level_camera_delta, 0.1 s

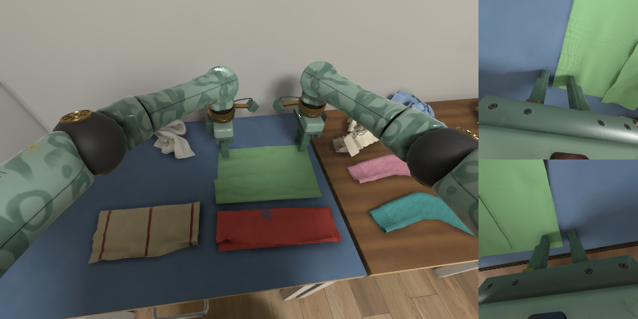R 187 498 452, 0 100 -5, -9 5 99, 32. L -43 498 431, 1 100 -6, 11 -6 -99, 32. Base. Head 0 52. Camera 1292, 0 79 62, 100 0 0

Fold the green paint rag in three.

R500502499 L500502500500500500501 B500500500 E500500
